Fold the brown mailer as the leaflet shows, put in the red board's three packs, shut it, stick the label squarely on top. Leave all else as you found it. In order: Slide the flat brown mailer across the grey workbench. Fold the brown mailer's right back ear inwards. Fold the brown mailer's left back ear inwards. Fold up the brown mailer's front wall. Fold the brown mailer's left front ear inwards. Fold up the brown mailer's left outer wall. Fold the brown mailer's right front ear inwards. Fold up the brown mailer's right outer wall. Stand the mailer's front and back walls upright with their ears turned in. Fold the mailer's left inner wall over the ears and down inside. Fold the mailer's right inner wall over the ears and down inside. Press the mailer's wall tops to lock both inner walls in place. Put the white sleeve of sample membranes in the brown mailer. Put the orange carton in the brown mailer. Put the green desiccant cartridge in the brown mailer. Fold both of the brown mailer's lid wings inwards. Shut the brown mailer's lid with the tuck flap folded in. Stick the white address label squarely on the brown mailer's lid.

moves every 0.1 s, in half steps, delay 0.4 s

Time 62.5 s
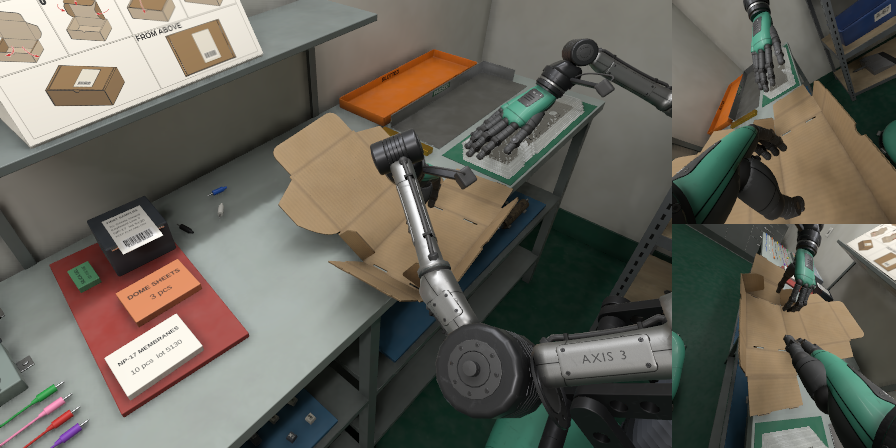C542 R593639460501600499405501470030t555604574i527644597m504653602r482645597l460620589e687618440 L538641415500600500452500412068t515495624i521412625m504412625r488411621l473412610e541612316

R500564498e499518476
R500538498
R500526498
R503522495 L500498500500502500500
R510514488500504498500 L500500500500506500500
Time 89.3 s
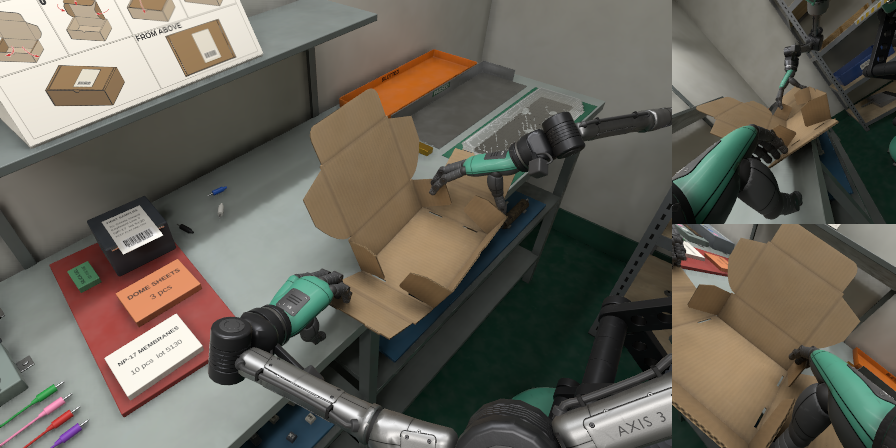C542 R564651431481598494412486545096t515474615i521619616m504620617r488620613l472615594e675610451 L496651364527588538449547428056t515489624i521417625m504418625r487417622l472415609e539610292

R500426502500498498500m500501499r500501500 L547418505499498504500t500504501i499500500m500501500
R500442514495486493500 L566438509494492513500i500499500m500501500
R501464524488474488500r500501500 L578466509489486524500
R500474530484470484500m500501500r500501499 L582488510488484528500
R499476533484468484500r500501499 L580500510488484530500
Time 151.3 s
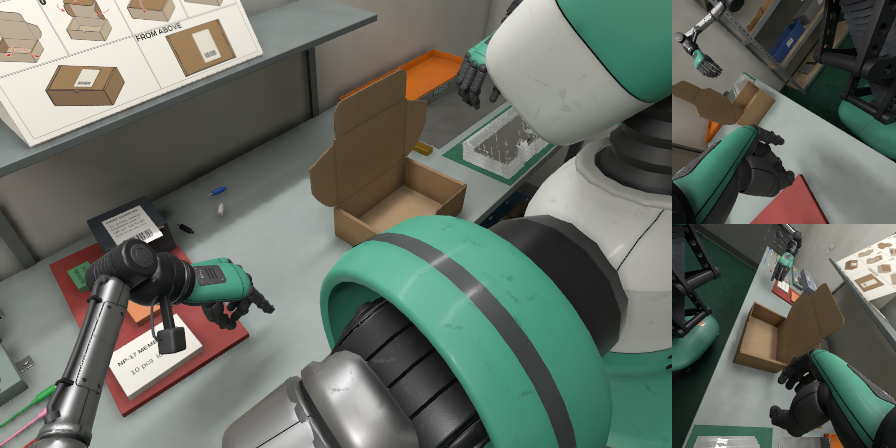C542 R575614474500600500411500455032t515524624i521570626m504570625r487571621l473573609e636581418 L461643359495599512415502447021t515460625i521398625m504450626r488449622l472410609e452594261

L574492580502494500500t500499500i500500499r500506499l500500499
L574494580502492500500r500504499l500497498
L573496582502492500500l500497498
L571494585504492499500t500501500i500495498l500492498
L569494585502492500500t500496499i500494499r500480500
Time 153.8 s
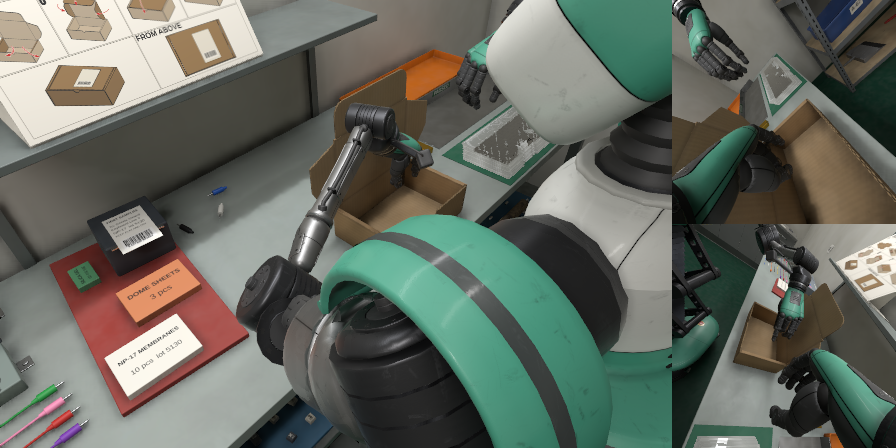C542 R575615474500600500411500455032t515524624i521570626m504570625r487571621l473573609e636581418 L528639436490599512432502427011t517451623i521399626m504451624r487428622l472410609e483611339

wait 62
L471500466500506498500
L444500431502512498500t498517504i500494498m499484504r500489500l499493497
L427502416502514498500t498551502i500486493m499452501r500465496l498480489
L427502416500514498500t499575487i500475484m500426486r500447485l497468478
L428502420500512498500t499562481i500480486m501439480r501461486l498474480
L428504422500508498500t498536482i500489491r501480490
L426506422498506498500t500512490i500494494r500491494
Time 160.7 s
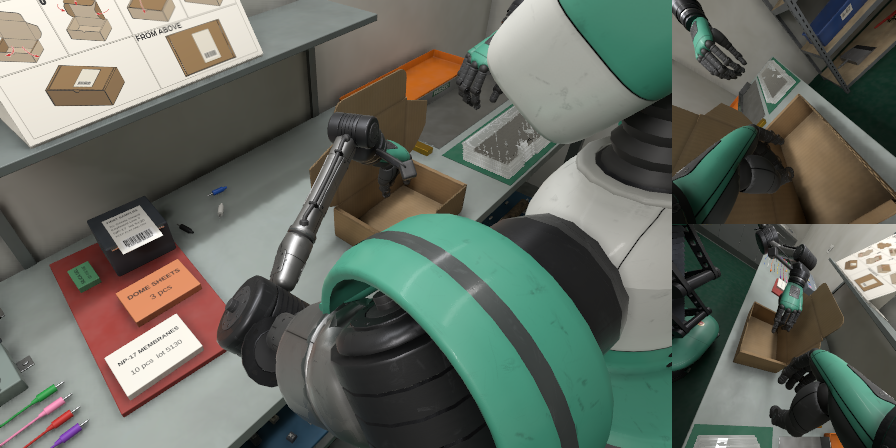C542 R575615474500600500411500455032t515524624i521570626m504570625r487571621l473573609e636581418 L521639427492599513428503431029t516462626i521395625m503441627r487421622l472407608e478614333

L424506424498506498500t501504496i500496497l499497496
L421506427498506498500
L417508429
L416510434498502500500
L416512435
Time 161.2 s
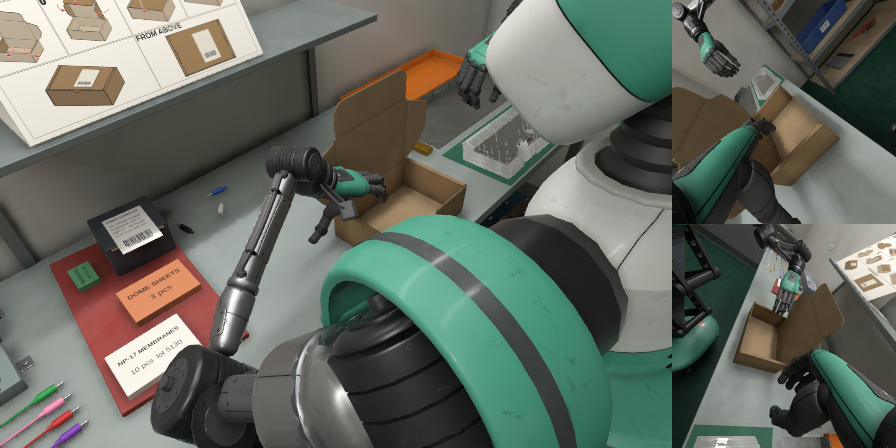C542 R575615474500600500411500455032t515524624i521570626m504570625r487571621l473573609e636581418 L502640407494599515423505437096t514535607i521372608m504370609r488371606l470377586e464616311

L414514438496500501500
L412514440
L411516444
L411516446498498502500
L411516446498496502500e489468453
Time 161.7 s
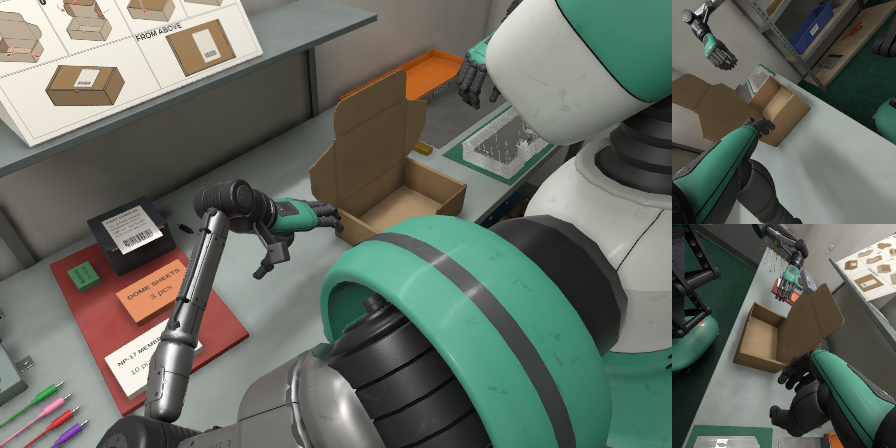C542 R575614474500600500411500455032t515524624i521570626m504570625r487571621l473573609e636581418 L480643389495599514421505439096t515536607i521370607m504369608r488369605l469377586e456612290

L409516447498496502500e490468459
L409516447498496502500
L411514444498496502500
L413512444498494502500
L415512442498494502500
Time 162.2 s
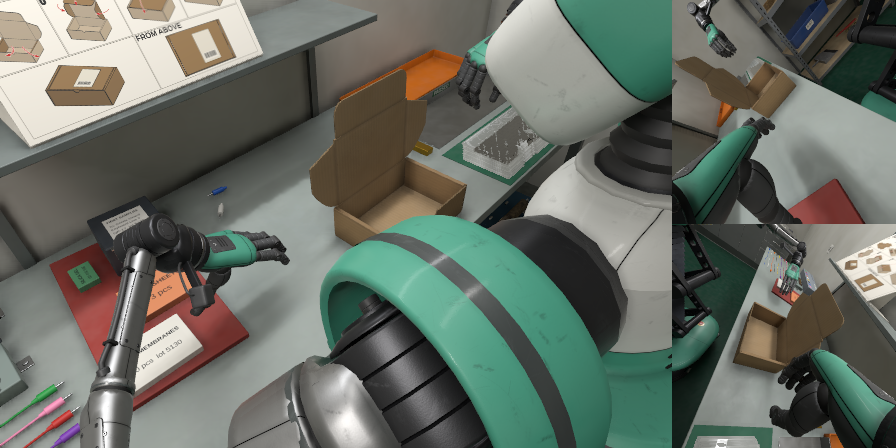C542 R575614474500600500411500455032t515524624i521570626m504570625r487571621l473573609e636581418 L456647374494599513422504437096t515536607i521370607m504369608r488369605l469377586e453605275

L416510437500494502500
L424506438503494504500
L452504461
hold
L500500500498500500500
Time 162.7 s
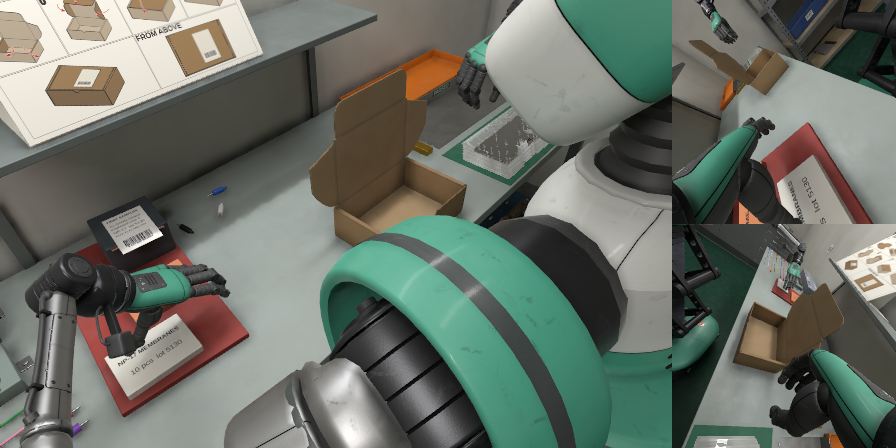C542 R575614474500600500411500455032t515524624i521570626m504570625r487571621l473573609e636581418 L433651359493599512425503434096t515536607i521370607m504369608r488369605l469377586e452599266

hold
L502502500
L500516500
L500532500
L500542502
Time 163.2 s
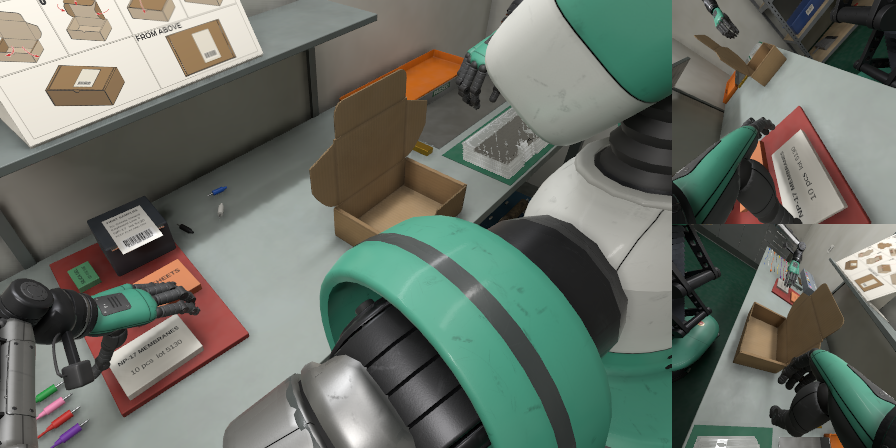C542 R575614474500600500411500455032t515524624i521570626m504570625r487571621l473573609e636581418 L424651352491599513427502432096t515536607i521370607m504369608r488369605l469377586e452596262

L502540502
L502524502
hold
hold
hold
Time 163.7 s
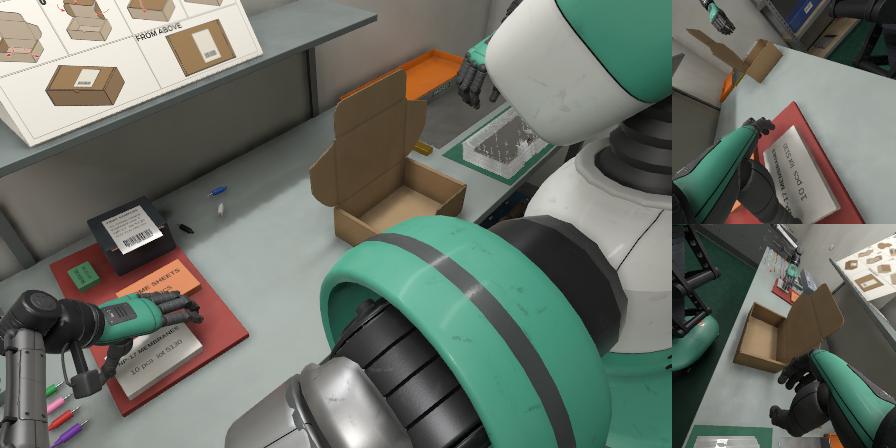C542 R575614474500600500411500455032t515524624i521570626m504570625r487571621l473573609e636581418 L425658353491599512427502432096t515536607i521370607m504369608r488369605l469377586e453598264

hold
Lt500497502i500504504m500504503r500503503l502503504
Lt500495504i500507505m500506504r500505505l502505506
Lt500496504i500507505m500506504r500506505
Lt500497503i500507505m500505504r500506505l501505505
Lt500498503m500504504r500506504l500505505
Lt500497503i500505504m500504504r500506504l500505505
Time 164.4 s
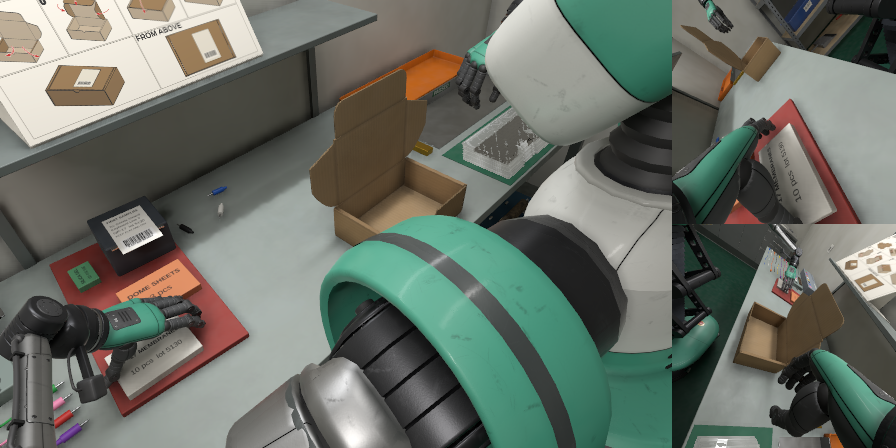C542 R575614474500600500411500455032t515524624i521570626m504570625r487571621l473573609e636581418 L425660353491599513427502432096t515535608i521372609m504372610r488371606l470379588e453600264

Lt500496502i500505504m500505504r500506504l500505504
Lt500496502i500505504m500505504r500505503l500505504
Lt500496503i500501501m500506504r500505503l500506504
Lt500501499m500506503r500504503l500507505
Lm500503502r500499500
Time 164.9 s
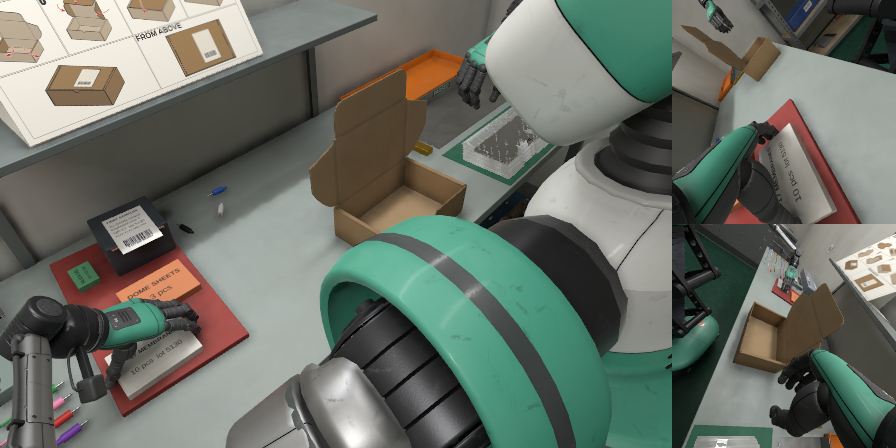C542 R575614474500600500411500455032t515524624i521570626m504570625r487571621l473573609e636581418 L425660353491599513427502432096t515529614i521382617m504379617r488381614l472388597e453600264

Lt500494502i500507503m500501500r500501500l500498499
Lt499489505i500510504m500502500r500502501
Lt499486506i500511504m500504500
L500498500t499489505i500511505m500505501r500503501
L500488500t500490503m500505501r500504502
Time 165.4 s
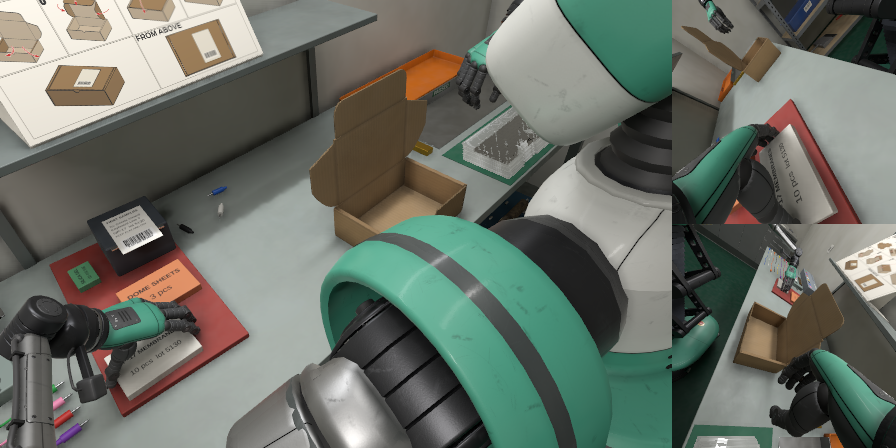C542 R575614474500600500411500455032t515524624i521570626m504570625r487571621l473573609e636581418 L425660353491599513427502432096t516527614i521383618m504385621r488384617l472399604e453600264

L505472503
L527458518498502498500r500503501
L554452535498506498500t498492503i500512504m500505501r500505502e491490509
L574458550497508496500e492498517
L583466557497506496500
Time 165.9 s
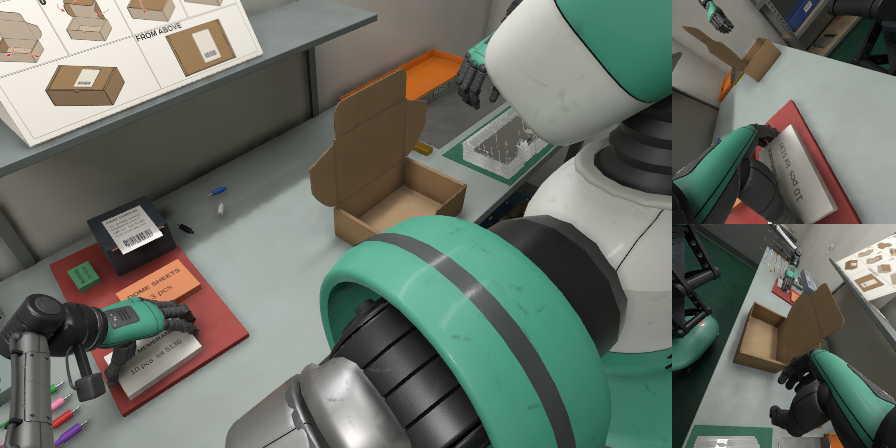C542 R575615474500600500411500455032t515524624i521570626m504570625r487571621l473573609e636581418 L425659353491599512427502432096t516522617i521384619m504385620r488385617l472393601e453599264

L590474560497506496500
L589478558497506496500t497491503i500510504
L589480558499504496500
L589480558501504496500
L591482557
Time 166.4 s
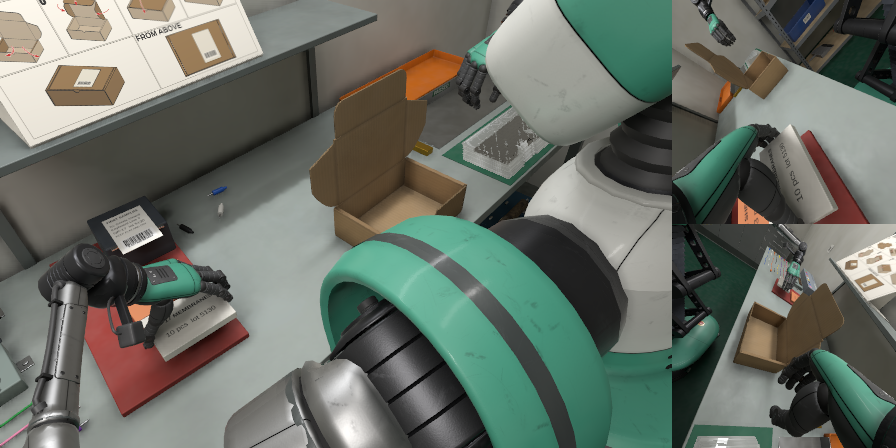C542 R575614474500600500411500455032t515524624i521570626m504570625r487571621l473573609e636581418 L441649364494599510423501436096t516523617i521385619m504386621r488386618l472393601e452598267

L592484559502502498500
L590484560504502497500
L589484558
L589484558504500497500
L590484560
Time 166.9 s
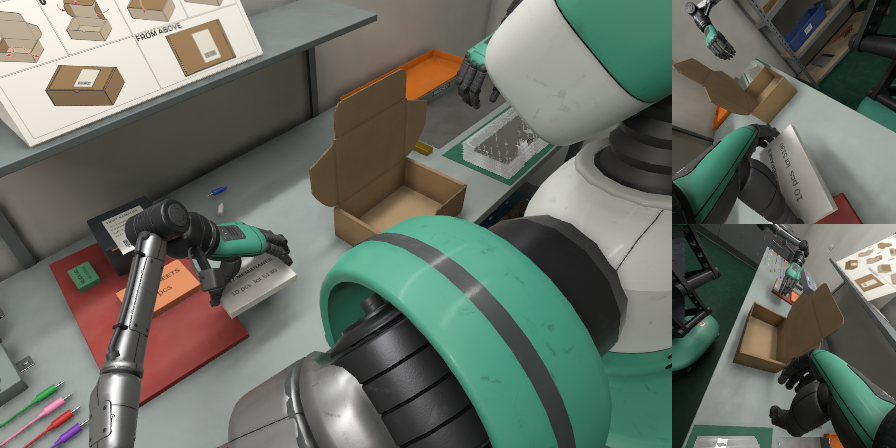C542 R575614474500600500411500455032t515524624i521570626m504570625r487571621l473573609e636581418 L465644379496599509421503439096t516523617i521385619m504386621r488386618l472393601e452606279

L590486562502498498500
L588486564502496498500
L586486566504496499500t497492503
L583488567504494501500
L579490571502492502500
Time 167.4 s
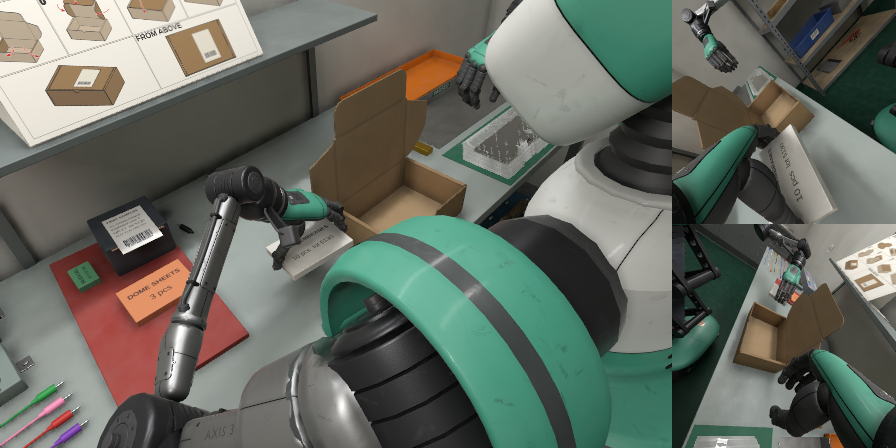C542 R575614474500600500411500455032t515524624i521570626m504570625r487571621l473573609e636581418 L489640395498599511421505439096t516523617i521385619m504386621r488386618l472393601e457612296

L578492576500492502500
L574496580503490504500
L569502585503488506500
L563506588501488506500
L557510583501488506500
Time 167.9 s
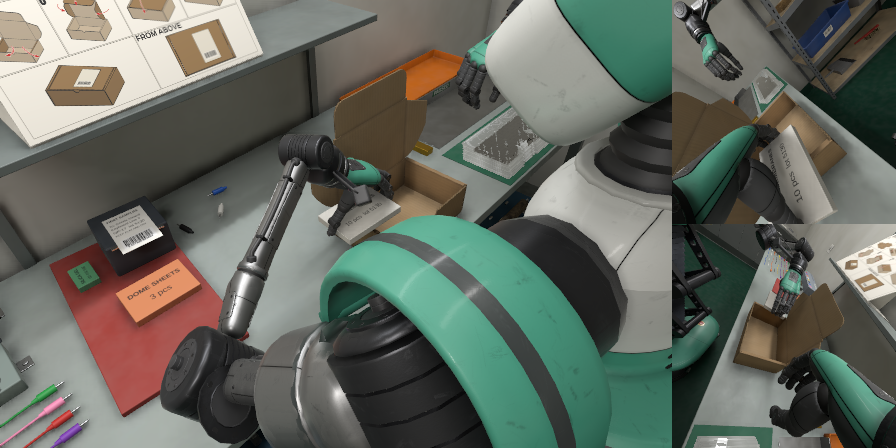C542 R575614474500600500411500455032t515524624i521570626m504570625r487571621l473573609e636581418 L512637414497599512424505435096t515524617i521385619m504386621r488386618l472393601e466615316

L534508554503492504500
hold
hold
hold
hold
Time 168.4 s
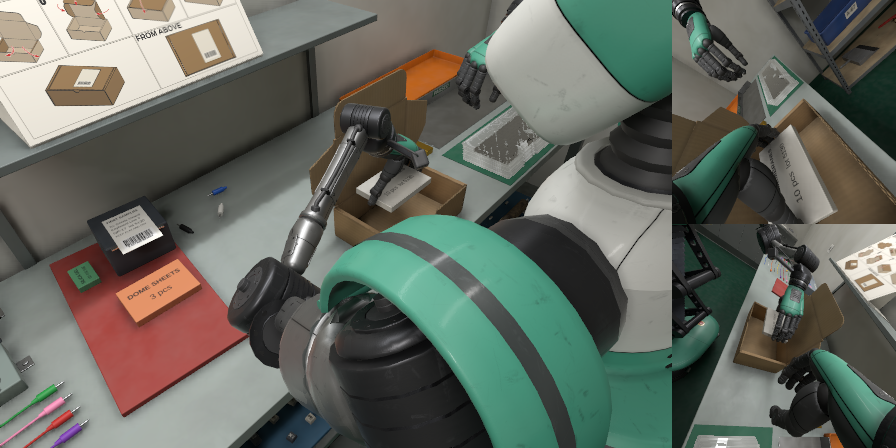C542 R575615474500600500411500455032t515524624i521570626m504570625r487571621l473573609e636581418 L529639435491599511431501428096t515524617i521385619m504386621r488386618l472393601e481611338

hold
L502524500t499492502
L502550500
L502564498
L500564498m500505502
